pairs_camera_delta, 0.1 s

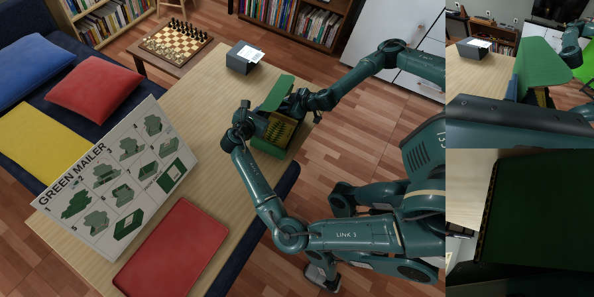R 233 -173 1119, -56 -4 83, -46 84 -27, 29. L 139 -135 948, 53 -54 65, 83 47 -28, 10. Base. Camera 1704, 0 -53 -85

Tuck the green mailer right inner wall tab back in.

R: position x=-2 y=+8 z=+14 rotation rx=+0.8 ry=-0.5 rz=+0.8 | L: position x=+0 y=+1 z=+2 rotation rx=-0.6 ry=+1.1 rz=+0.1 grip=-10 | base forward=+0 left=+0 turn_left=+0.0
